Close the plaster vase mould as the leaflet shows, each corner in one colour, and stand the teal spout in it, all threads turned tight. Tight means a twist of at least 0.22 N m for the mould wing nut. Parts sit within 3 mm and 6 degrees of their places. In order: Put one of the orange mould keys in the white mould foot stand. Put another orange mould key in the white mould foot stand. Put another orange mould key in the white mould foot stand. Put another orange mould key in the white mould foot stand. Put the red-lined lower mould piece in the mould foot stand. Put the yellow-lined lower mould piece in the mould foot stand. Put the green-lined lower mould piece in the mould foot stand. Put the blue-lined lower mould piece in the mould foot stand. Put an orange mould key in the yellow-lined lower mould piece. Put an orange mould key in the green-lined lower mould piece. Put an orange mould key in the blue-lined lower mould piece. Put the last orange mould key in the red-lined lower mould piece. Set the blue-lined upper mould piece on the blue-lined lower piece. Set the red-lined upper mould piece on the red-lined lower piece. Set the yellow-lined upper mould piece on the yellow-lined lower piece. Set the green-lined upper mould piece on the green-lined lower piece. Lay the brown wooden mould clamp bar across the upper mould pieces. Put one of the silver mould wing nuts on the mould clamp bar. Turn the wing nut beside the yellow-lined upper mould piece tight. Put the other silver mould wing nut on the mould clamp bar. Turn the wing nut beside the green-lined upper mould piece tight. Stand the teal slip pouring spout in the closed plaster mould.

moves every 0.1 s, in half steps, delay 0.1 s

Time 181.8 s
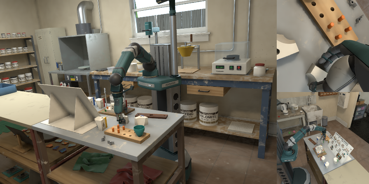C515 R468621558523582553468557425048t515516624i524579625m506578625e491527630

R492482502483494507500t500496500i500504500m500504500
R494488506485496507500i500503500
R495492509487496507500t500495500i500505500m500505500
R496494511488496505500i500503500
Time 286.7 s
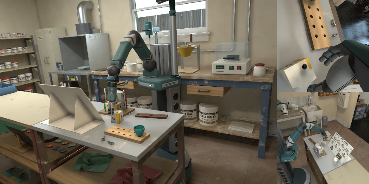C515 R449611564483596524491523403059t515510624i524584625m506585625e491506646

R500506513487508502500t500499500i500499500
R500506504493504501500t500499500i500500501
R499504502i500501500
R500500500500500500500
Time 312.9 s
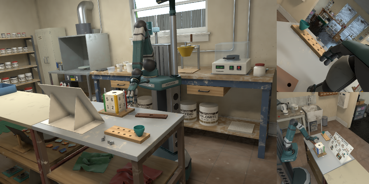C515 R481611587493596472464471411063t515508625i524586625m507586625e505490665

R540554501493488508500
R521530500496494503500
R509510500
hold
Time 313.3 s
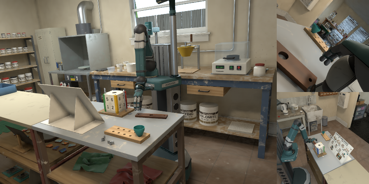C515 R490622587490593466475464410063t515508625i524586625m507586625e504497652

hold
R500510500
R500522500
R500526500
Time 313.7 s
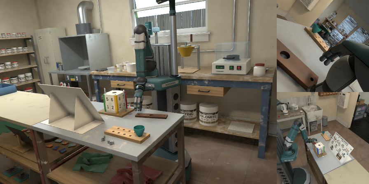C515 R490624587490593466475464410063t515508625i524586625m507586625e504498651

R499522497
R493512485
R486504472
R481500464500502500500
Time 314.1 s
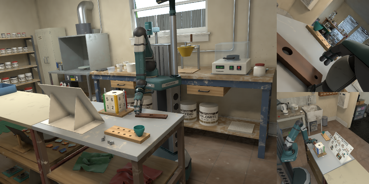C515 R489628585490593466475464410064t515507625i524586625m507586625e502502647

R480500462
R483500461
R485500460
R489500462
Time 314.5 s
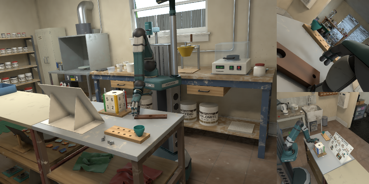C515 R485628577490594466474465410064t515507625i524586625m507586625e501504645

R491500470
R495500488
R498500504
R499500506
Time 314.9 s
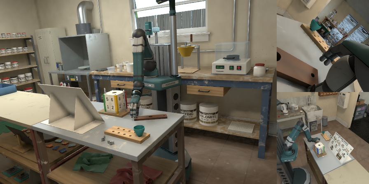C515 R484628571490594466474465410064t515507625i524586625m507586625e501505643

hold
hold
R500484500
R503470499
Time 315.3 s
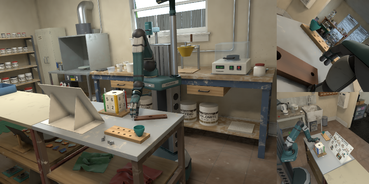C515 R484627572490594466474465410063t515508625i524586625m507586625e501505644

R511470501504498500500
R525476500510494499500
R550484496522486498500
R574494495531480497500
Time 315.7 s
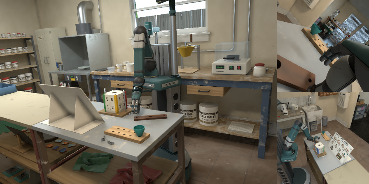C515 R486622572491595469476468408063t515508625i524586625m507586625e503500649

R585502494536478497500
R583508493535478499500
R562516495526484498500
R539522496514490499500
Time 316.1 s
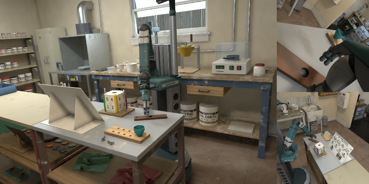C515 R503622572495600492491492401064t515508625i524586625m507586625e510497651

R520516497
R507506499
R502500501500500500500
R502500501
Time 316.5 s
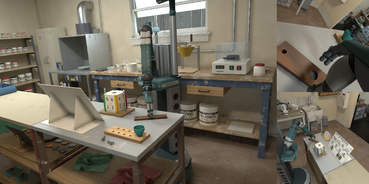C515 R508626572496600499495498400064t515508625i524586625m507586625e512499648

R502502501
R500512500
R500522500
R501526498
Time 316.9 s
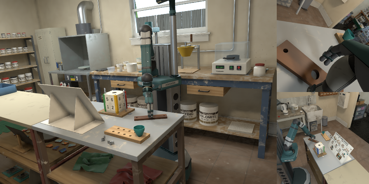C515 R508627572496600499495499400064t515508625i524586625m507586625e512500648

R503522499
R502512501500500500500
R500504500
hold
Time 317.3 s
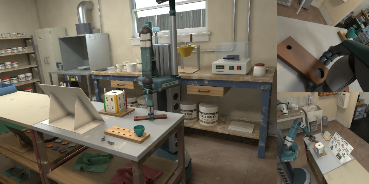C515 R508631572496600499495499400064t515507625i524586625m507586625e512502645

Rt500505500i500495500m500495500
hold
Ri500495500m500495500
Rt500504500i500495500m500495500
Rt500504500i500495500m500495500
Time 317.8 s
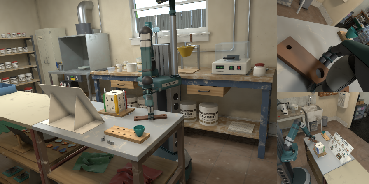C515 R508631572496600499495499400056t515511625i524582625m507581625e512502644

Rt500504500i500495500m500495500
Rt500504500i500495500m500501500
Rt500505500i500495500
Rt500501500i500499500m500499500
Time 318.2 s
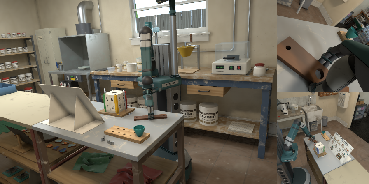C515 R508631572496600499495499400049t515513625i524576626m507578625e512502644

Rt500505499i500498499m500495499
Rt501509499i499496499m500493499
Rt501511499i499495499
hold
Rt501512499i500494500m499495499
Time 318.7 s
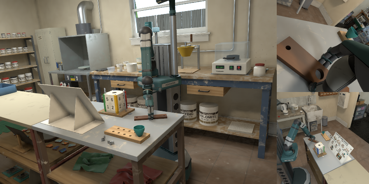C515 R508631572496600499495499400046t515514624i524574626m506575625e512502644

hold
Ri500494499
hold
R499486502
R496460503
R487434507500502500500
R476416514500504500500
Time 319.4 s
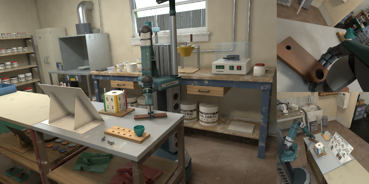C515 R508627572496600499495499400046t515514624i524574625m506575625e512500647

R463408521502506501500
R452410526501508503500
R444414531501510503500
R438418534502512501500
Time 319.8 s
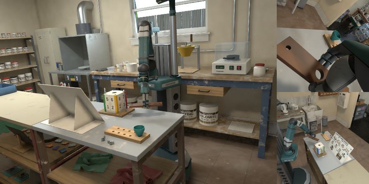C515 R502611575495600499492499400046t515514624i524574625m506575625e511490663

R434422537502514501500
R431426539503514504500
R426436544503516504500
R420450550502520501500
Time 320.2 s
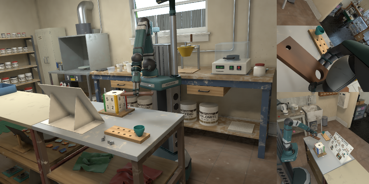C515 R488592584493600500481499402046t515514624i524574625m506575625e511484679

R415466559502522501500
R413482567500526500500
R411492570500528500500
R411498572500528500500
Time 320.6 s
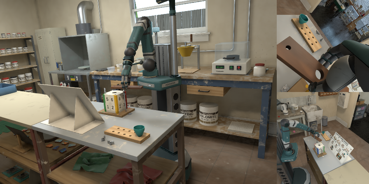C515 R471584596494600501465499406046t515514624i524574625m506575625e512482690

R414498569500528500500
R422500564499526502500
R437504552499520502500
R458512534500512500500
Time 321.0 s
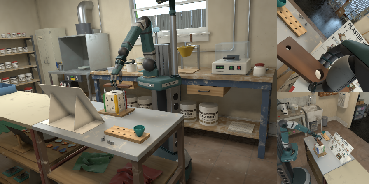C515 R454583609494600502447498415046t515514624i524574625m506575625e513482694

R477514517502506501500
hold
R495502504
Rt500512499m501495499
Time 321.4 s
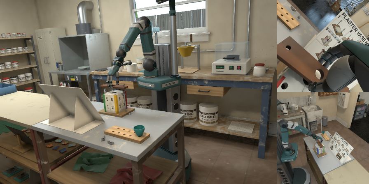C515 R449585614494600502442499419046t515514624i524574625m506575625e512482693

hold
R498502499
R496508500
R494512499
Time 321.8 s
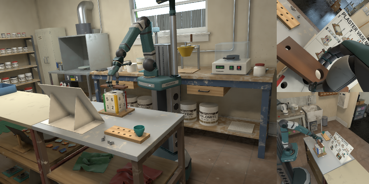C515 R449586614494600502442498419045t515514625i524574625m507575625e511482693

R496514498
R500516500
R502518501
R499518502
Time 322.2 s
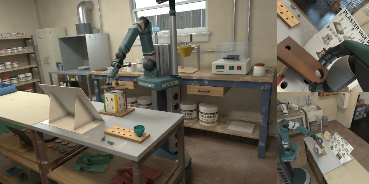C515 R448588614494600502442498419045t515514625i524574625m507575625e510482691

R499520502
R499522502
R500520500
R500514500
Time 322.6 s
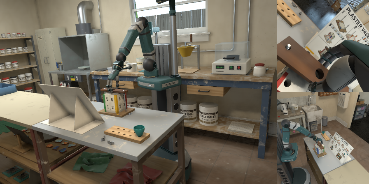C515 R448593614494600502442499419046t515514625i524574625m507575625e508483689

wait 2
R500500500
hold
Rt500506499i499497499m500497499
Rt501500500i500499500m500499500
Rt500498500i500502500m500502500
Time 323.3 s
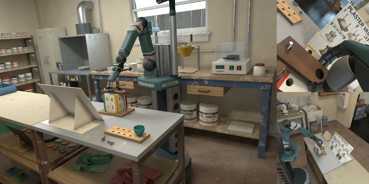C515 R448595614494600502442499419046t515514625i524574625m507575625e507483688

Rt500496500i500504500m500505500
Rt500493500i500510500m500510500
Rt500495500m499508500
Rt500499500i500505500m499504500
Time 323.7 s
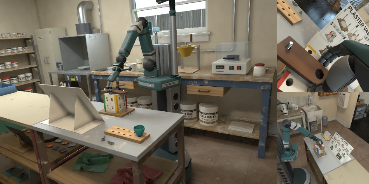C515 R448595614494600502442498419056t515509625i524579625m507581626e507483688

hold
Rt500502500
hold
R500488500
R500466500
R494454494
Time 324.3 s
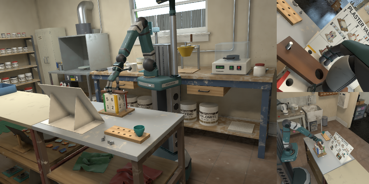C515 R448594614494600502442498419061t515509625i524584625m506585626e507483688

R482456483499504497500
R468462467498508495500
R456462455498512492500
R459472459497512494500
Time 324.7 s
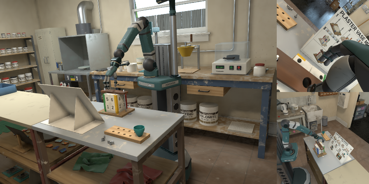C515 R444585610496600502440499420060t515509625i524584625m506585626e508482690

R474492472497508496500
R487504486
hold
hold
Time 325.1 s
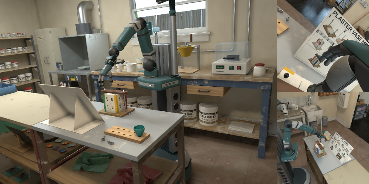C515 R438582603500600501435500424060t515509625i524584625m506585626e504484685

hold
B500500497
B500500490
B500500480
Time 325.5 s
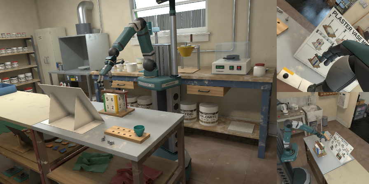C515 R438582604500600500435500424060t515509625i524584625m506585626e504484685

R499500502 B500500469
B499500458
B499500449
R499500502 B499500442
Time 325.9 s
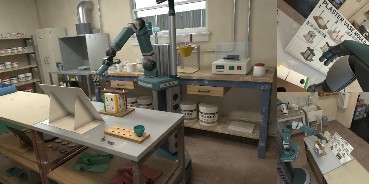C515 R431582610500600500430500429060t515509625i524584625m506585626e502484687

B500500435
B500500429
B499500425
B499500422
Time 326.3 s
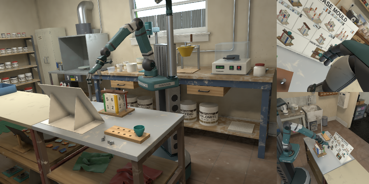C515 R412582634500600501416500446060t515509625i524584625m506585626e498484693

B499500421
R497500501 B499500421
B499500423
B499500426
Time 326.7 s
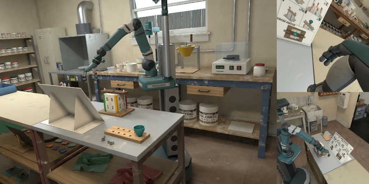C515 R398582664500600501406500467060t515509625i524584625m506585626e496484701

B499500431
B500500437
B500500444
R500500500 B500500453
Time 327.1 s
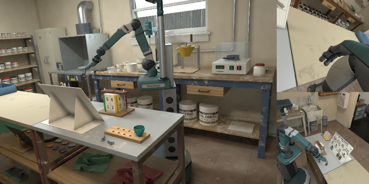C515 R392582690500600501401500486060t515509625i524584625m506585626e495484709

B499500463
R501498498 B499500472
B500500482
R501500498 B500500493
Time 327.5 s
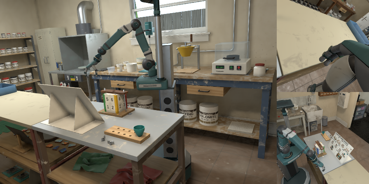C515 R391582710500600500400500500060t515509625i524584625m506585626e495484713

B495500503
B485500511
B474500518
B464499524
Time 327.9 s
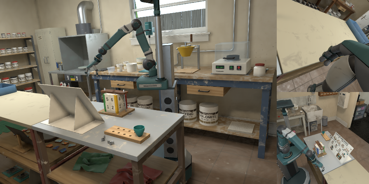C515 R393582709500600500400500500060t515509625i524584625m506585626e498484712

B455499530
R501498498 B448498534
B442498538
R503500499500500500500 B437498540
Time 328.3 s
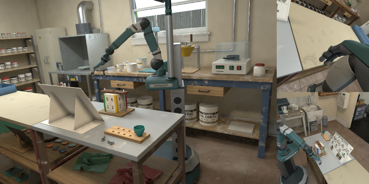C515 R412582693500600500400500491060t515509625i524584625m506585626e516484706

R502500501 B434498542
B433497545
R500500500 B433497545
B436497541
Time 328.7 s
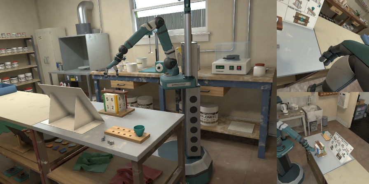C515 R444582672500600500402500478060t515509625i524584625m506585626e545484699

B441498537
B447498533
B454499530
B462499524
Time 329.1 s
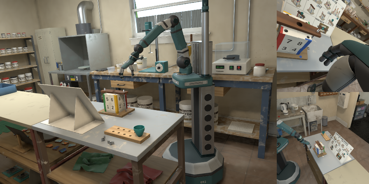C515 R475582658500600500406500467060t515509625i524584625m506585626e572484696

B472499518
R496502503 B483499512
B493500505
R496502500 B502500506
